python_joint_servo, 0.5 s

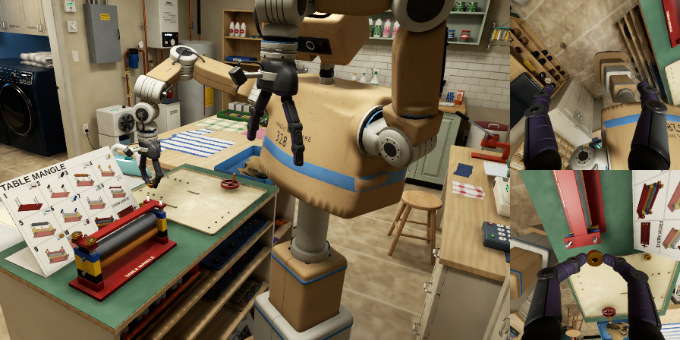R joints 116 44 -127 99 -69 15 -145, 399 -360 221, 0 0 -100, 30 -95 0, 21, tips 0 -19 145, 0 18 146. L joints 165 11 -140 91 -71 71 -122, 340 230 521, 0 0 -100, 0 -100 0, 126, tips 0 75 146, 0 -74 147. Torso joints 688. Base. Camera 704 741 725, -50 -78 -38, -85 53 4
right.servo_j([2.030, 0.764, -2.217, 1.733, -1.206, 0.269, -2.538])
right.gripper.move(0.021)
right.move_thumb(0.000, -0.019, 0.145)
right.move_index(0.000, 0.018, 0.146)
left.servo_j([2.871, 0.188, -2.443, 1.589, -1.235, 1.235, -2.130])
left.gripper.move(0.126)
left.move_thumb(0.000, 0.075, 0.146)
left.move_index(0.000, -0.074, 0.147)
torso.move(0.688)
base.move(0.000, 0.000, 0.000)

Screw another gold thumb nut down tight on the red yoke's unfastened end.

right.servo_j([2.005, 0.764, -2.218, 1.735, -1.189, 0.249, -2.533])
right.gripper.move(0.006)
right.move_thumb(0.000, -0.007, 0.141)
right.move_index(0.000, 0.000, 0.140)
left.servo_j([2.870, 0.188, -2.444, 1.588, -1.235, 1.236, -2.131])
